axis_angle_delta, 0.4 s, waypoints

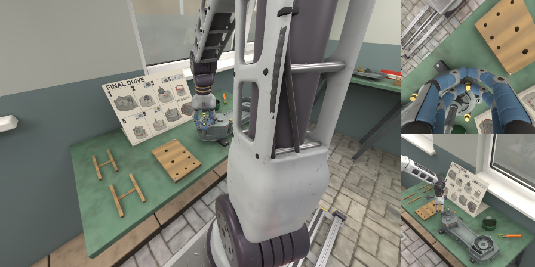R 672 -186 126, -6 0 -100, 60 80 -3, 0, tips 18 -8 144, 18 4 143, -18 11 145, -18 -12 146. Base. Head -39 40. Camera 303 136 490, 59 -48 -64, -63 -77 0

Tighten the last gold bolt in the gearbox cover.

position: 1.4 0.7 0.0; rotation: 0.02 -0.06 -1.00 52.1; gripper: 0.3; thumb: 0.0 -0.4 0.1; index: 0.0 0.5 0.2; middle: 0.0 -0.2 -0.1; ring: 0.0 0.4 -0.2
base: 0.0 0.1 0.0
head: 0.4 0.0
